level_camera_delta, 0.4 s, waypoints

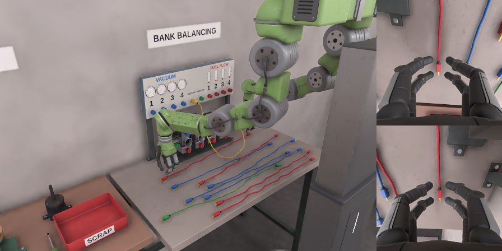R 322 756 1508, 0 100 0, -65 0 76, 24, tips 19 -20 147, 18 20 146, -18 20 146, -18 -20 147. L -116 755 1111, 0 100 0, 66 0 -75, 24, tips 18 20 146, 18 -20 147, -18 -19 147, -18 20 146. Base. Camera 1590, -1 43 90, 100 3 0

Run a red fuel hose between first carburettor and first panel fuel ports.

R501534502501497499492t500506499i500496500m500495500r500505500 L500535502500500500493t500496500i500505500m500506500r500495500
